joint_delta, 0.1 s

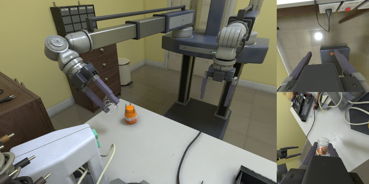R joints 5 190 210 44 -102 -28, 813 -73 857, -15 70 -70, 40 -61 -69, 39. L joints 0 5 33 0 -90 0, 489 171 786, 0 0 -100, 0 -100 0, 80. Torso joints 535. Camera 1075 246 1147, -67 -52 -52, -60 80 -4

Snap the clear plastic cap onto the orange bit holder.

R498493492505498755490
